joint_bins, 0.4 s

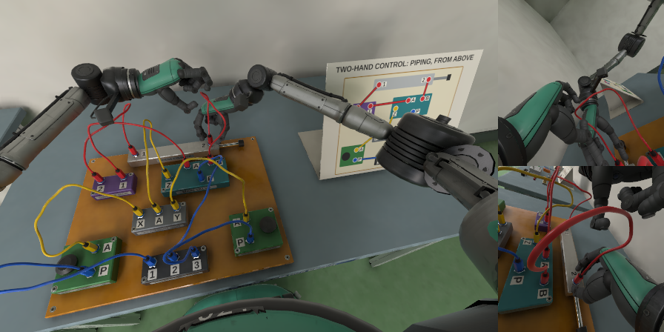R joints 65 27 -67 72 96 -54 -28, 550 0 869, -18 23 -96, 48 87 12, 29, tips 15 25 124, 24 69 125, 6 69 125, -10 41 64, -22 40 57. L joints 58 31 -52 72 137 -59 -82, 549 -2 1002, 3 -74 -67, -2 67 -74, 22, tips 17 -21 106, 17 -73 107, 6 -43 74, -10 -40 66, -22 -39 60. Torso joints 273. Base. Head -11 49. Camera 117 -15 1317, 57 -13 -81, -20 -98 2

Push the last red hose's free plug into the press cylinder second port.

142 129 137 119 136 110 125 83 128 128 128 128 128 128 128 128 128 128 128 130 129 128 129 142 141 128 141 133 127 146 38 128 128 128 129 132 128 128 128 128 128 128 129 128 128 128 127 128 128 128 128 128
